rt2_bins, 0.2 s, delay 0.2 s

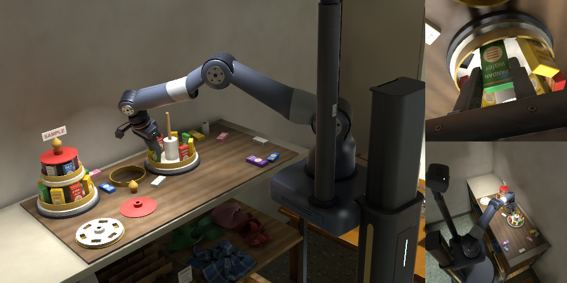R 601 323 95, 11 -36 -93, 99 12 7, 35. Base. Camera -924 1080 890, 76 -50 -42, -57 -82 -6

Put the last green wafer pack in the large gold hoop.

0 130 132 125 116 132 128 185 128 128 128
